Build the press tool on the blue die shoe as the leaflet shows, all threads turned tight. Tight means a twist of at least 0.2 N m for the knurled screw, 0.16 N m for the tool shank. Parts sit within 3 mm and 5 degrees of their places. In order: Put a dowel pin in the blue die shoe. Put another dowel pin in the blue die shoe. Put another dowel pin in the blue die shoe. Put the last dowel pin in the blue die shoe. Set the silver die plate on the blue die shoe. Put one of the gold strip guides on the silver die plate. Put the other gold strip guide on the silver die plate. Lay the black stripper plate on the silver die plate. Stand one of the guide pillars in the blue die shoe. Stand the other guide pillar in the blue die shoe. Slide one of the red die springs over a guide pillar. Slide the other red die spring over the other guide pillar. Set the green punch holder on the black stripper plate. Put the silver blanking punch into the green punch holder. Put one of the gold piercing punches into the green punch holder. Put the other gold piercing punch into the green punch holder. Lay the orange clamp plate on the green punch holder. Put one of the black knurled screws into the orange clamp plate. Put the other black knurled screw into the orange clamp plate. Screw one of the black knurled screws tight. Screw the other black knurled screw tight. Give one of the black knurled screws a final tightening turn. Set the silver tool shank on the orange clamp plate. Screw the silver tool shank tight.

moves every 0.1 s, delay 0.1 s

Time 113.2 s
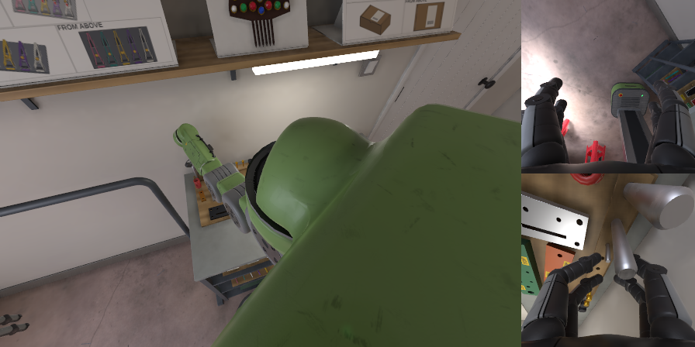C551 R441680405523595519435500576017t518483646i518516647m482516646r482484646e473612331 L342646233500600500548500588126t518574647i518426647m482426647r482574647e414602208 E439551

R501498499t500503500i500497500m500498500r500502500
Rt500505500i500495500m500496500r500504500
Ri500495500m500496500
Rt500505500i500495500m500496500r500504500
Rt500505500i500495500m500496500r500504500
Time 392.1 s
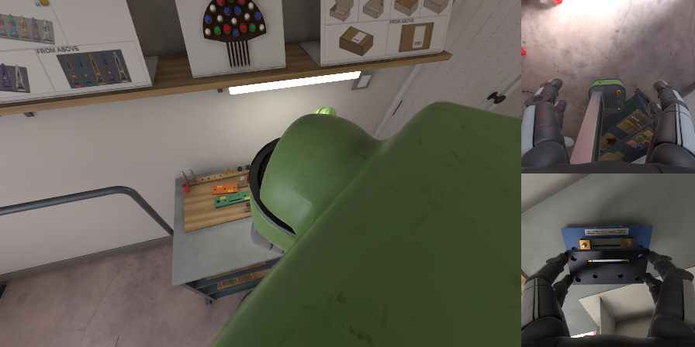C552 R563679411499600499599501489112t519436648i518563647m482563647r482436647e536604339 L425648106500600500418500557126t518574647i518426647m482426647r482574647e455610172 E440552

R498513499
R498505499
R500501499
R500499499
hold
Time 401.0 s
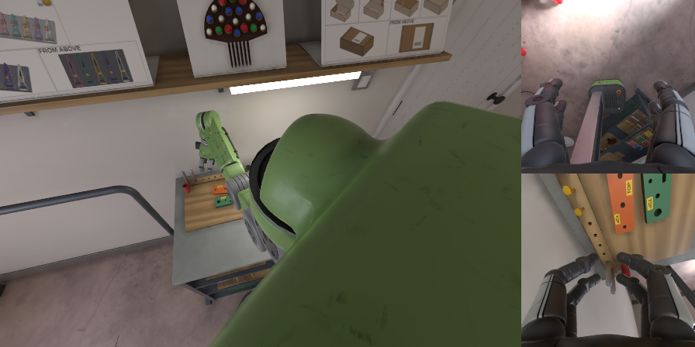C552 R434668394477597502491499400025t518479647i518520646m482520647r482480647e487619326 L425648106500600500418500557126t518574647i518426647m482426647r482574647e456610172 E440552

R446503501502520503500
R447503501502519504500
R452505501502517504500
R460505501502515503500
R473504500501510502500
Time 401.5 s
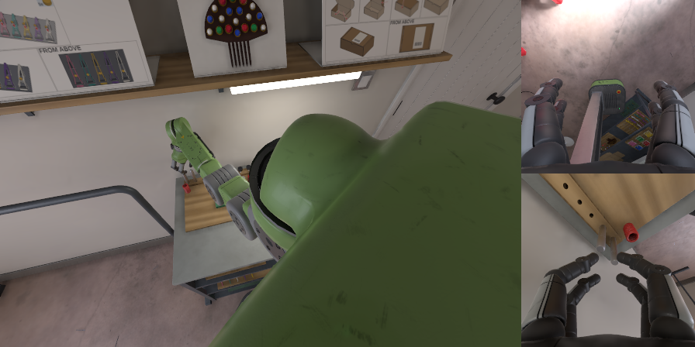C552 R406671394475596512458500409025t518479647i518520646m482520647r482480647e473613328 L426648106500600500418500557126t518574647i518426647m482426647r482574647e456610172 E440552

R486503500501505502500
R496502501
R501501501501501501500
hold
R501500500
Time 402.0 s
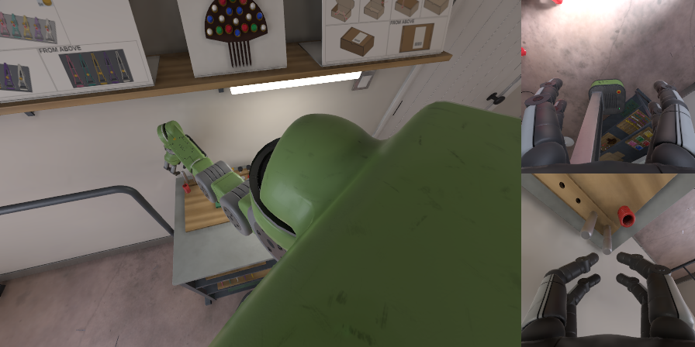C552 R400673394474596515451500413025t518479647i518520646m482520647r482480647e468610328 L426648106500600500418500557126t518574647i518426647m482426647r482574647e456610172 E440552

hold
hold
hold
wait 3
R502499500
hold
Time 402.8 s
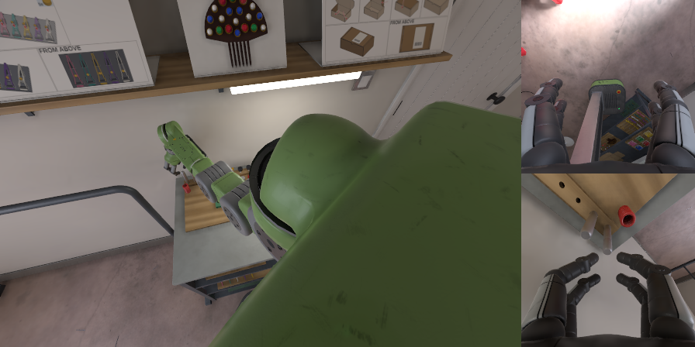C552 R400673395474595515451500413025t518479647i518520646m482520647r482480647e468610328 L426648106500600500418500557126t518574647i518426647m482426647r482574647e456610172 E440552

R502499500
hold
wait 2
R502506500
R502513499
R501516499
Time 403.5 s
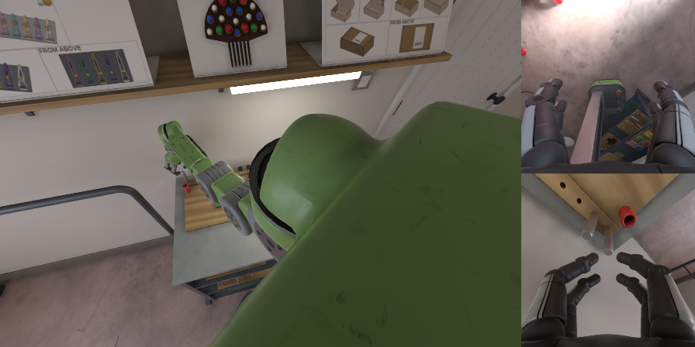C552 R401673395474595515451500413025t518479647i518520646m482520647r482480647e468610328 L426648106500600500418500557126t518574647i518426647m482426647r482574647e456610172 E440552

R501515499
R501508500500500500500
hold
hold
Rt500503500i500498500m500497500r500503500
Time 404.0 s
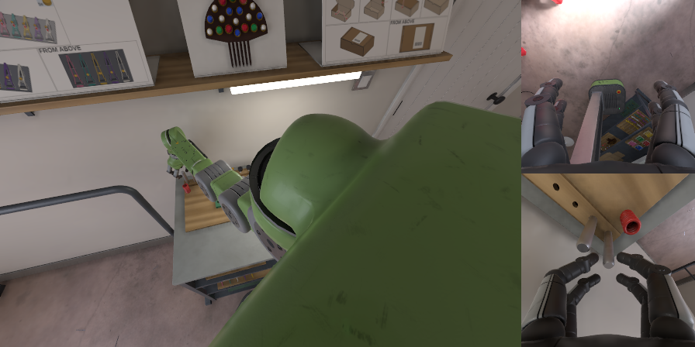C552 R401680395474596515451500413025t518479647i518520646m482520647r482480647e468609329 L426648106500600500418500557126t518574647i518426647m482426647r482574647e456610172 E440552

Rt500505500i500496500m500495500r500505500
Rt500505500r500505500
Rt500505500i500496500m500495500r500505500
Rt500505500i500496500m500495500r500505500
Rt500505500i500496500m500495500r500505500
Rt500501500i500501500m500495500r500505500
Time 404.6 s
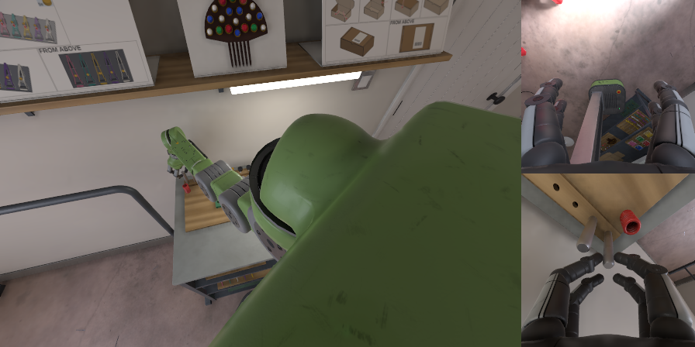C552 R401680395474596515451500413014t518486647i518516646m482514647r482486647e468610329 L426648106500600500418500557126t518574647i518426647m482426647r482574647e456610172 E440552

Rm500495500r500506500
Rm500495500r500506500
Ri500499500m500495500r500506500
Rt500504499i500495499m500496498r500504498
Rt500510496i500486495m500488494r500512494
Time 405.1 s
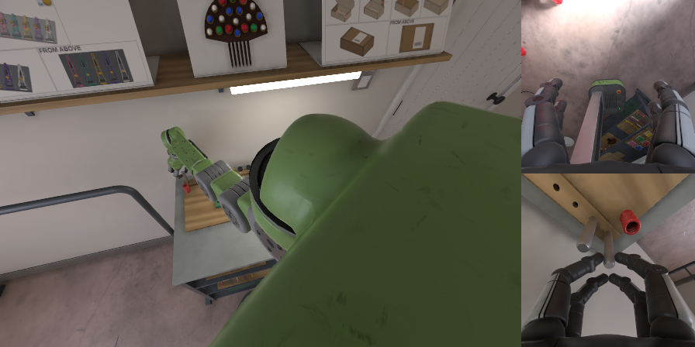C552 R401680395474596515451500413014t518487647i518517647m482507647r482493647e468610329 L426648106500600500418500557126t518574647i518426647m482426647r482574647e456610172 E440552

Rt500516492i500478490m500480488r500519488
Rt500516492i500477489m500479488r500521488
Rt500516492
R501497499t500515493
R501495499
R501491500
R501488500
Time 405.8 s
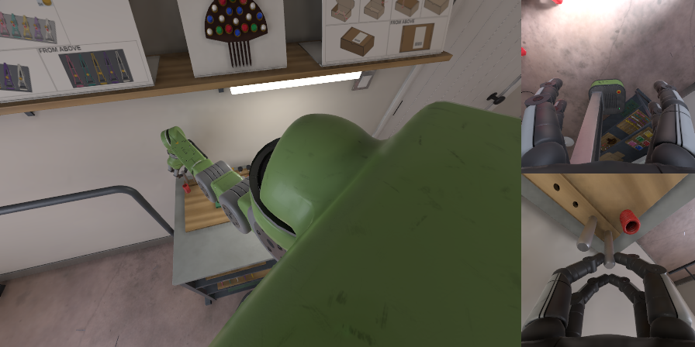C552 R401679395474596515451500413010t518489646i518515646m482506645r482495646e468610328 L426648106500600500418500557126t518574647i518426647m482426647r482574647e456610172 E440552

R501486499
R501487499
R501491499
hold
R501498500
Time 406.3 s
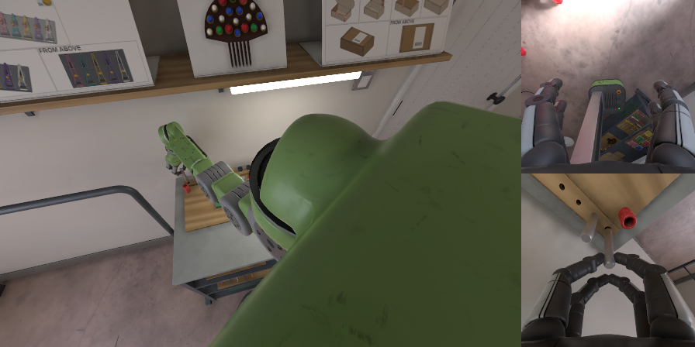C552 R401674395474596515451500413010t518489646i518515646m482506645r482495646e469610328 L426648106500600500418500557126t518574647i518426647m482426647r482574647e456610172 E440552

hold
R503498499
R510495496500501500500
R519492492500503500500
R533490486500506500500
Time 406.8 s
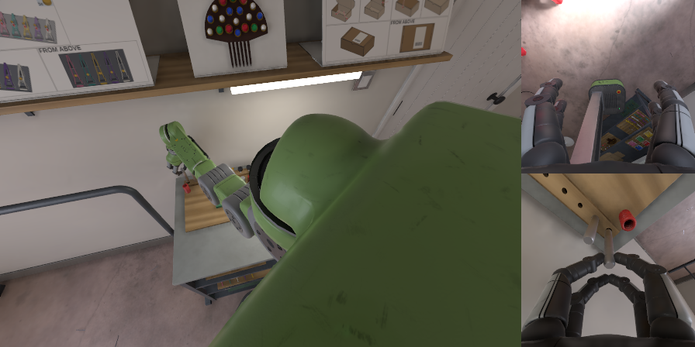C552 R404673394474596515450500413010t518489646i518515646m482506645r482495646e470612327 L426648106500600500418500557126t518574647i518426647m482426647r482574647e456610172 E440552

R543490481500509500500
R549491478499510500500
R551492478499510500500
R551493478499510499500
R551494479499510499500
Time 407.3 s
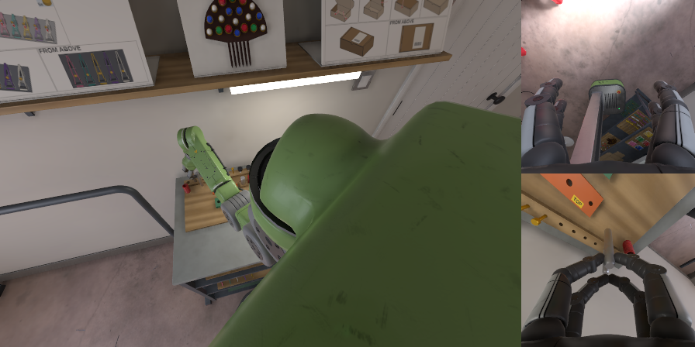C551 R427668384476595519437500422010t518489646i518515646m482506645r482495646e485627314 L426648106500600500418500557126t518574647i518426647m482426647r482574647e456610172 E440552

R551494482499510499500
R553494485499511499500
R554493488499513499500
R555493492499514499500
R555493497499515499500
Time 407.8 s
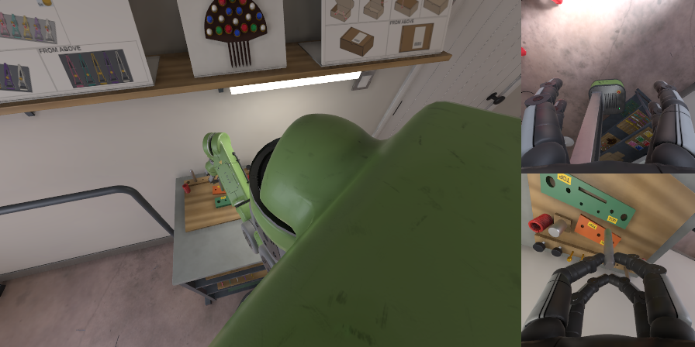C551 R454665376481595524422500437010t518489646i518515646m482506645r482495646e500634300 L425648106500600500418500557126t518574647i518426647m482426647r482574647e456610172 E440552

R555494502499516499500
R554494508499517499500
R553494513499517499500
R553494516499517499500
R553494518500516499500
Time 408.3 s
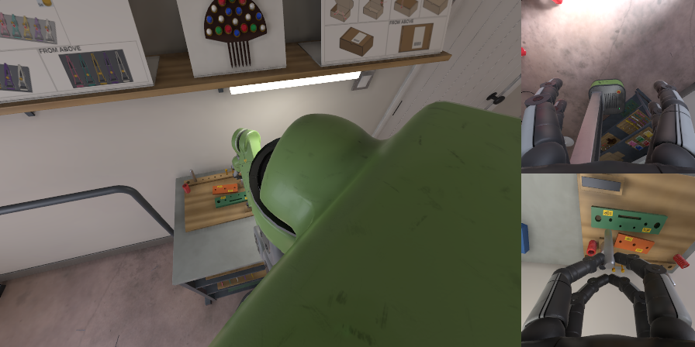C551 R483661379488596527407499463010t518489646i518515646m482506645r482495646e508635296 L425649106500600500418500557126t518574647i518426647m482426647r482574647e456610173 E440552

R553495518500514499500
R552496518500512499500
R552496517500511499500
R553496517500510499500
R553497517500508500500
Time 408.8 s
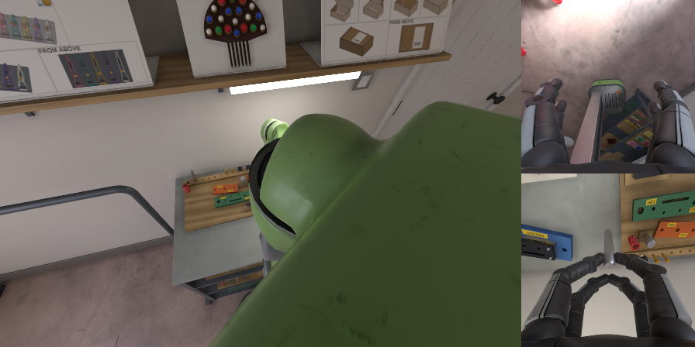C551 R510659389495596529401499486010t518489646i518515646m482506645r482495646e513634301 L425648106500600500418500557126t518574647i518426647m482426647r482574647e456610172 E440552

R552497517500507500500
R552497516500506499500
R552498515500506499500
R552498515500505499500
R553497516500505499500
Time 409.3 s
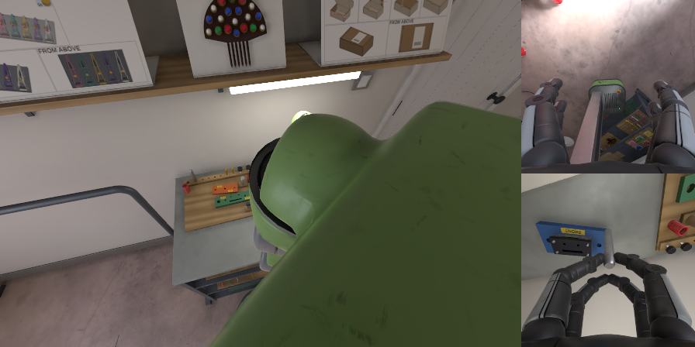C552 R538658398498596528400499497010t518489646i518515646m482506645r482495646e521630311 L425648106500600500418500557126t518574647i518426647m482426647r482574647e456610172 E440552

R552498516500504500500
R552500516501504500500
R551503515501505499500
R551507515501505499500
R548514515501505499500
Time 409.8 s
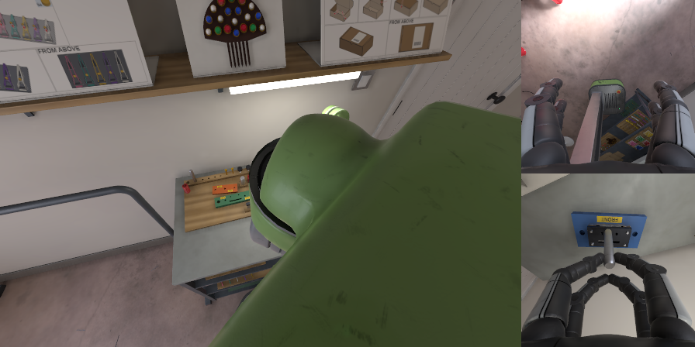C552 R566659407500596528400499506010t518489646i518515646m482506645r482495646e533623322 L425648106500600500418500557126t518574647i518426647m482426647r482574647e455610172 E440552

R543521513500504499500
R531528509500503499500
R519529505501502499500
R508522502
R502512500
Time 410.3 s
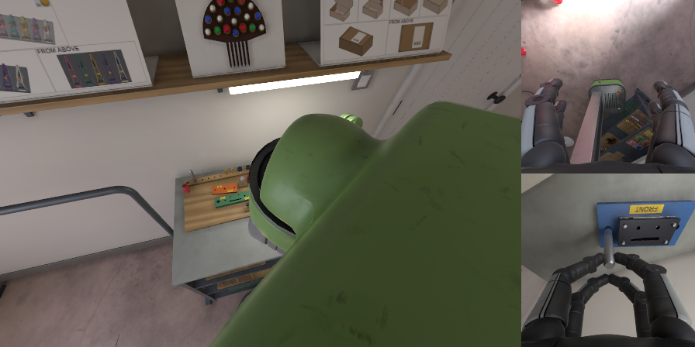C552 R584673412502596528401499511010t518489646i518515646m482506645r482495646e543618328 L425648106500600500418500557126t518574647i518426647m482426647r482574647e455610172 E440552

R499505499
R498502499
hold
hold
hold
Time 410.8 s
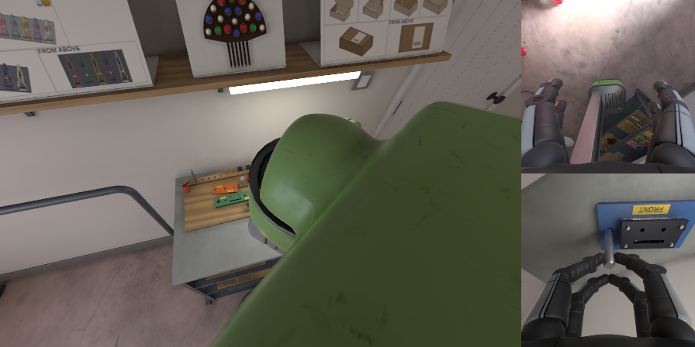C552 R584676413503596528401500511010t518489646i518515646m482506645r482495646e543618328 L425648106500600500418500557126t518574647i518426647m482426647r482574647e455610172 E440552

hold
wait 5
R498498499
hold
hold
hold
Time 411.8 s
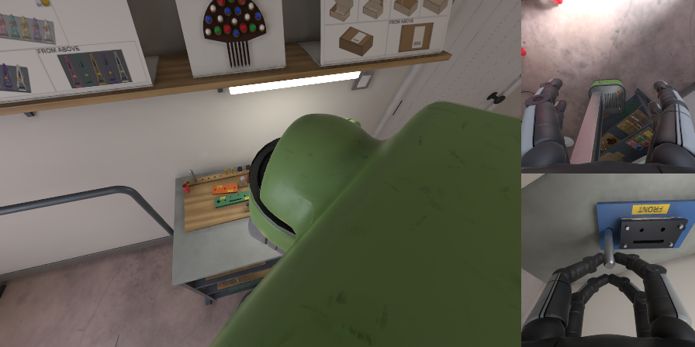C552 R584675413503596528401500511010t518489646i518515646m482506645r482495646e543619328 L425648106500600500418500557126t518574647i518426647m482426647r482574647e455610172 E440552

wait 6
R499500499501500500500
R499501499
R500502498
R500501499
R499501499
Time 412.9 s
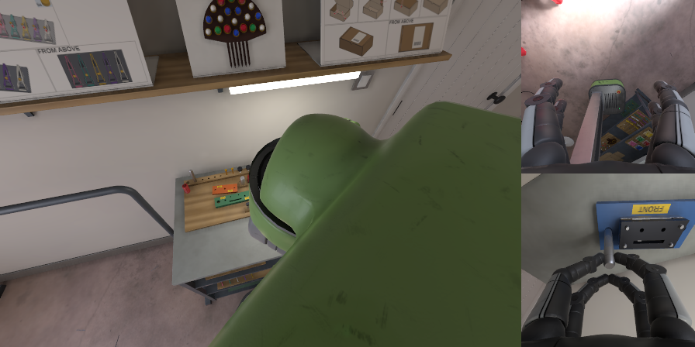C552 R584676413503596529401500511010t518489646i518515646m482506645r482495646e543619328 L425648106500600500418500557126t518574647i518426647m482426647r482574647e455610172 E440552

R499501499
R499502499
R500501499
hold
Ri500477489
